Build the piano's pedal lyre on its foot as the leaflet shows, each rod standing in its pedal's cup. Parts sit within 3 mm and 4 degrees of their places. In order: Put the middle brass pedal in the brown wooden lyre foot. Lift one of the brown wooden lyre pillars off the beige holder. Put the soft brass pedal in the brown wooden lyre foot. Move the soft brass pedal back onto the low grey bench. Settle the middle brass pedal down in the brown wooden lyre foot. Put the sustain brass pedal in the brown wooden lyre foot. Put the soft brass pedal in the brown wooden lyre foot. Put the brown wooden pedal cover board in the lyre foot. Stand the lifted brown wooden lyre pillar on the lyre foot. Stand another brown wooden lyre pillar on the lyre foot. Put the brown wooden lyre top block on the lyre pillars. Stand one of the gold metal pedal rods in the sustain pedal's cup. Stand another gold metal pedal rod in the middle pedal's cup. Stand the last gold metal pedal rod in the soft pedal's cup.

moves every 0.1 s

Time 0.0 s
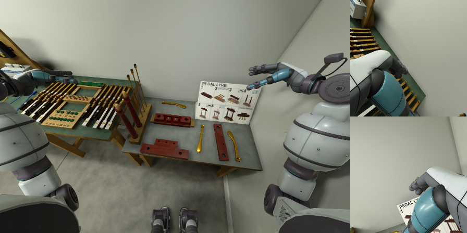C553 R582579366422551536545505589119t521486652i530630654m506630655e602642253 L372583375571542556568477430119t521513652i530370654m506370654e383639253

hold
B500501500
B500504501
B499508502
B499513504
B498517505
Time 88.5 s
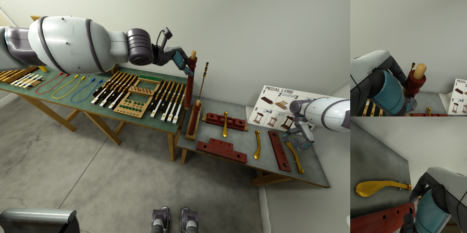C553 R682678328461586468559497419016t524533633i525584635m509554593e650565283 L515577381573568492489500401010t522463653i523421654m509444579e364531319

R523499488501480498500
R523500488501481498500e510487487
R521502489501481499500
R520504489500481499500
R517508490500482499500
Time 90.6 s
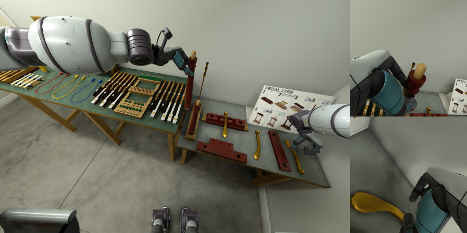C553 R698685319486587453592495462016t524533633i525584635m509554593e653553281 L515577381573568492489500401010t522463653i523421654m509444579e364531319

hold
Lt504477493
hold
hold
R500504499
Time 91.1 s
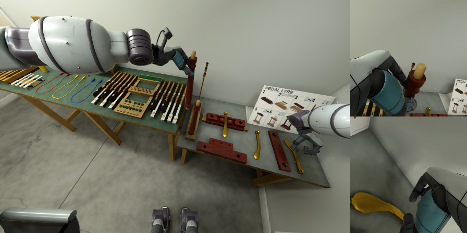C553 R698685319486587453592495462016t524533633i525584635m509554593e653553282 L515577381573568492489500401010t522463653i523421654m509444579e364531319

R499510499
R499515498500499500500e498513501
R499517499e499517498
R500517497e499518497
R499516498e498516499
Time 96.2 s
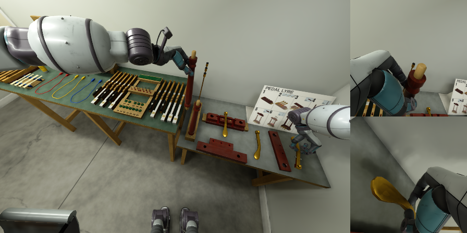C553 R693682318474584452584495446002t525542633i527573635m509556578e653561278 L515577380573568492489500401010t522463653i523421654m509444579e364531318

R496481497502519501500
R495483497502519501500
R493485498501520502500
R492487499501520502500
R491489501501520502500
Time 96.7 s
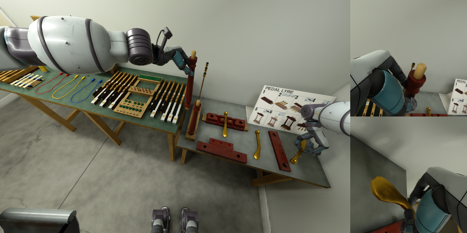C553 R689674318458585468560499420002t525542633i527573635m509556578e656559274 L515577380573568492489500401010t522463653i523421654m509444579e364531319

R490490502501519502500
R488490503501519502500
R487492503501520502500
R486493504500520502500
R485494505500519502500
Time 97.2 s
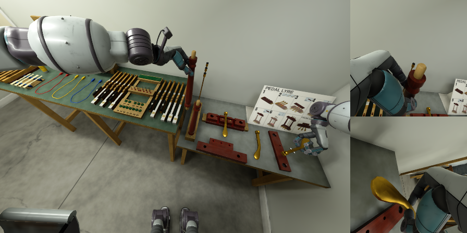C553 R682670320448584486528502404002t525542633i527573635m509556578e657560272 L515577380573568492489500401010t522463653i523421654m509444579e364531319

R483494507500519502500e502498496
R482495507501520502500t499514493i503486492e503497494
R480495508501520502500e504497492
R480495509501520502500
R479497509500519503500
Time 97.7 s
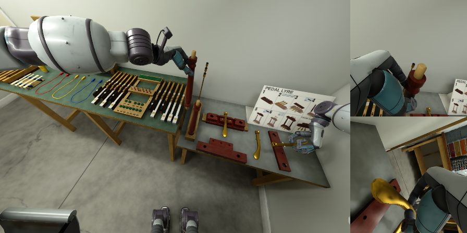C553 R672668326444583507493503400002t524542633i527573636m509556578e658559268 L515577381573568492489500401010t522463653i523421654m509444579e364531319

R478497510500519503500
R477498511500520502500
R476498512500520502500
R475497513501520502500
R474497514501520502500
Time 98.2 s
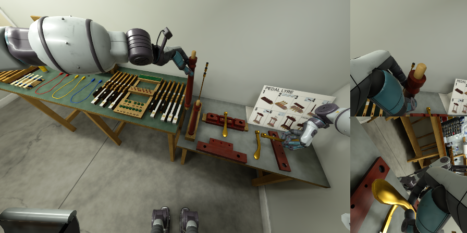C553 R660668333447581526459502409002t524542633i527573636m509556578e661558262 L515577381573568492489500401010t522463653i523421654m509444579e364531319

R474498514500520502500
R472499515500519502500
R472499516500520502500
R471499516500520502500
R471498517500520502500
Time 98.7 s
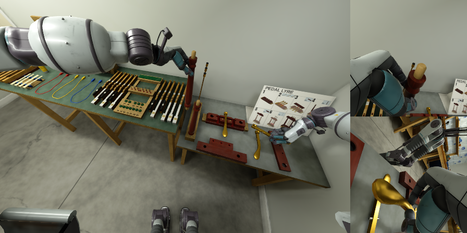C553 R646668342457580543429500429002t524542633i527573636m509556578e663556255 L515577381573568492489500401010t522463653i523421654m509444579e364531319

R471498517500519502500
R470499518500519501500e503493491
R469500519500520501500
R469500520500520501500
R468501519500520502500
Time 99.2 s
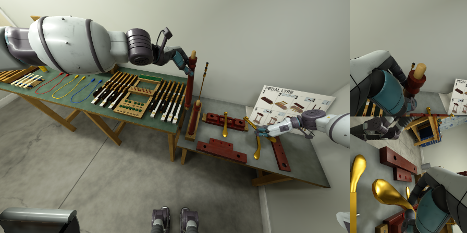C553 R632668353473580554409498458002t524542633i527573636m509556578e664554251 L515577381573568492489500401010t522463653i523421654m509444579e364531319

R468500520500520501500
R469501521500520501500
R468501522500519501500
R468503521500519501500
R469504520500519501500
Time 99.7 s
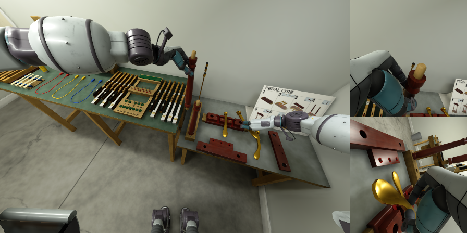C553 R618669364490580559401495489002t524542633i527573636m509556578e664556252 L515577381573568492489500401010t522463653i523421654m509444579e364531319

R473507518500518500500
R477509515500517500500
R482510512500514500500
R488511508500511500500
R492510505501508500500
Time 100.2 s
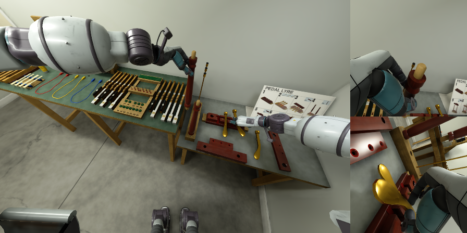C553 R608674372507581559402495519002t524542633i527573636m509556578e662559257 L515577381573568492489500401010t522463653i523421654m509444579e364531319

R496509502501505500500
hold
R499500499500501499500
hold
hold
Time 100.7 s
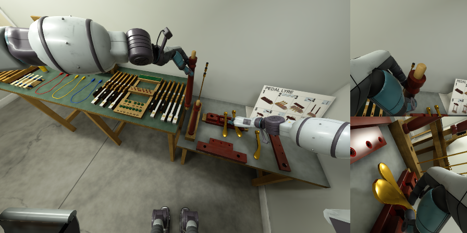C553 R606677373511581558403495526002t524542633i527573636m509556578e661561258 L515577381573568492489500401010t522463653i523421654m509444579e364531319

R500503499501502500500
R500507499501504500500
R501510499501504500500
R501508500501503500500
R500509499t501513494i502486491
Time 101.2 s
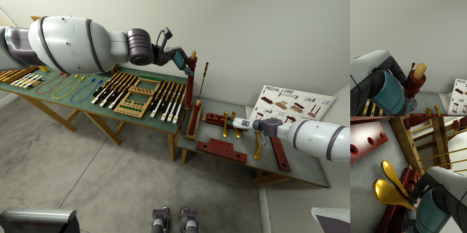C553 R607681373514580558405494530002t524542633i527573636m509556578e661566256 L515577381573568492489500401010t522463653i523421654m509444579e364531319

R499508499
R499509499
R500509499
R500507500499500500500
R500505499498500500500
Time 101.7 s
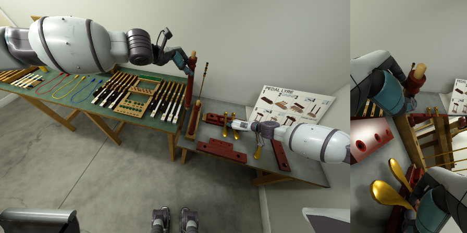C553 R607686373514580558405494531002t524542633i527573635m509556578e660570257 L515577381573568492489500401010t522463653i523421654m509444579e364531319

R499503499498500500500
R499503499498500501500
R500503499498500501500
R500502499498500500500
R500502499
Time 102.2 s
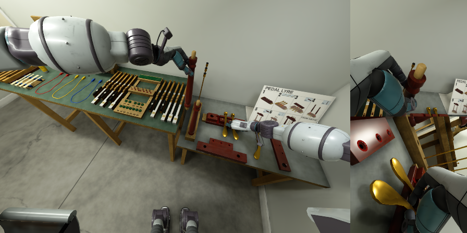C553 R607688373513582555405494531002t524542633i527573635m509556578e659569259 L515577381573568492489500401010t522463653i523421654m509444579e364531319

R500502499499500500500
hold
hold
R500502500t501510496i502489494 Lt502477493i504525490
R500501499t501503499i501496498
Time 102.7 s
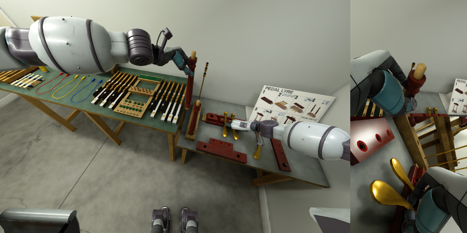C553 R607688373513583555405494531002t523541633i527572635m509556578e659569260 L515577381573568492489500401010t522463653i523421654m509444579e365531319

R501501499t500499500i500501500
R501500499
R501499499t500499500i500501500
R501498500t500499500i500501500
R501497500t500497500i500503500
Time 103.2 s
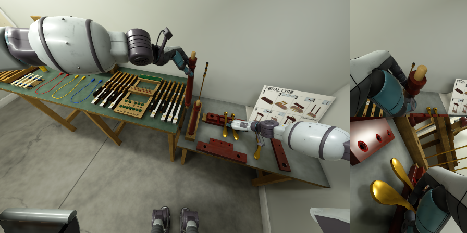C553 R607688373513583555405495531005t523540633i527574636m509556578e659568260 L515577381573568492489500401010t521464653i523422654m509444579e365531319

R501495500t500494500i499508499m500499504
R501492500t501492501i499510499m500498509
R501488499t501495500i499507500m500498509
R504484495499501500500i500502500m500499509
R509481489m500500506 Lt504476493i504524492
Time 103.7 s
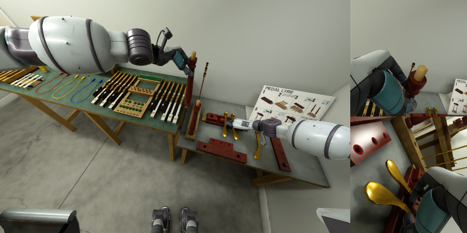C553 R608683372513583554405495531016t524533633i526584635m509554588e661564259 L515577381573568492489500401010t521464653i523422654m509444579e364531319

R520485480498501500500i500499500
R528492471498501500500m500501502
R535499467497501500500
R536502466497501501500
R537502466498502501500m500500501
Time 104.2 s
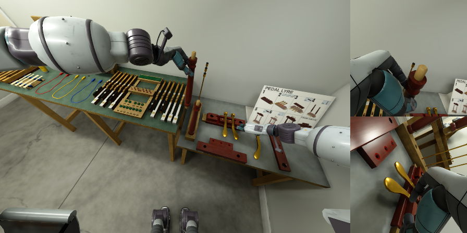C553 R622679358514585551406496533016t524533633i526583635m509555592e665556246 L515577381573568492489500401010t521464653i523422654m509444579e364531319

R537501466
R537499466499501500500
R536499467499501501500
R532503470
R527509475500501500500
